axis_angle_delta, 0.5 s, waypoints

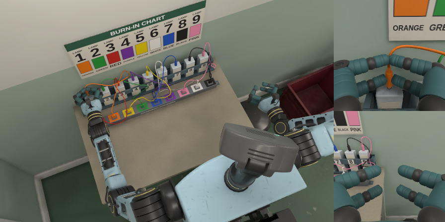R 418 -363 977, 100 0 -9, 0 -100 0, 22, tips 19 -19 109, 19 20 109, -19 19 109, -19 -19 109. L 688 328 968, 100 0 -1, 0 -100 -2, 0, tips 19 6 108, 19 -7 109, -19 -11 108, -19 11 108. Base. Camera -37 220 2125, 39 -14 -91, -37 -93 -1

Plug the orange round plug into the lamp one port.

right position: 0.0 0.0 0.0; gripper: 2.2; thumb: 0.0 -0.1 0.0; index: 0.0 0.1 0.0; middle: 0.0 0.0 0.0; ring: 0.0 0.0 0.0
left position: 0.1 0.0 -1.1; rotation: 0.34 -0.94 -0.09 0.1; thumb: 0.0 -0.8 -0.7; index: 0.0 1.3 -1.1; middle: 0.0 1.2 -0.9; ring: 0.0 -1.2 -0.9
base: 0.0 0.0 0.0
